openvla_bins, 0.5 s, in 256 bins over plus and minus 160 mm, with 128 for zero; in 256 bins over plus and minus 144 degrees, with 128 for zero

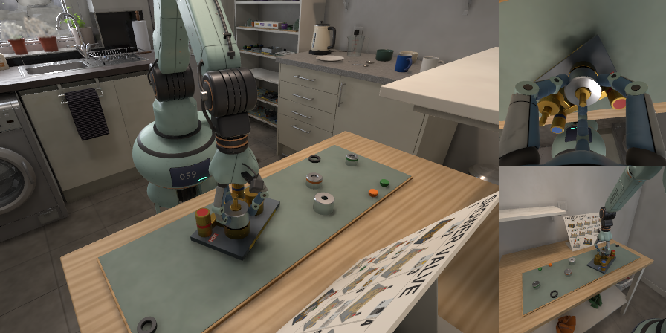R -29 91 604, 2 85 52, -100 0 3, 51, tips 0 -33 146, 29 17 146, -30 17 146. Base. Camera 469, -2 -86 -51

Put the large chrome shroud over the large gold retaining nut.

128 131 130 128 128 128 105 128 115 131 142 136 132 114 137 131 128 128 128
